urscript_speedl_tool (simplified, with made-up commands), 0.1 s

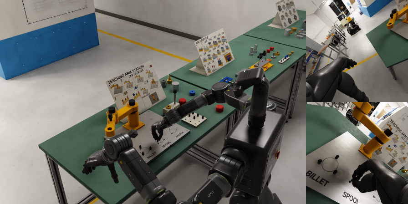R -9 1173 1462, 0 100 0, -73 0 69, 2, tips 15 39 124, 24 56 125, 6 56 125, -10 42 56, -22 41 51. L -211 851 857, 0 100 0, 83 0 -56, 96, tips 15 12 123, 21 -106 124, 4 -106 125, -13 -107 122, -28 -104 102. Base. Camera 1234, -2 53 85, 100 3 0

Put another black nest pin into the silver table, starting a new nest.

right: speedl(in_tool([0.004, -0.014, 0.011, 0.00, 0.00, 0.00]), a=5)
right: rq_move(255)
right: set_thumb([0.000, 0.000, 0.000])
right: set_index([0.000, 0.000, 0.000])
right: set_middle([0.000, 0.000, 0.000])
right: set_ring([0.000, 0.000, 0.000])
right: set_little([0.000, 0.000, 0.000])
left: speedl(in_tool([0.000, 0.000, 0.000, 0.00, 0.00, 0.00]), a=5)
left: rq_move(0)
left: set_thumb([0.000, 0.000, 0.000])
left: set_index([0.000, 0.000, 0.000])
left: set_middle([0.000, 0.000, 0.000])
left: set_ring([0.000, 0.000, 0.000])
left: set_little([0.000, 0.000, 0.000])
set_base([0.000, 0.000, 0.00])
